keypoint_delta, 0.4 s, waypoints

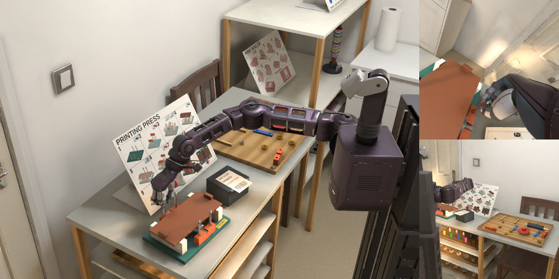R -148 1045 1209, -2 100 -7, -73 -7 -68, 10, tips 12 28 104, 20 51 105, 5 52 104, -9 36 47, -18 35 43. Base. Camera 1153, 0 55 84, 100 0 0

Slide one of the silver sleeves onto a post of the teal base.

R499527502494499489509500503t502511497i499495498m500493497r500500500l501499501 B500500500
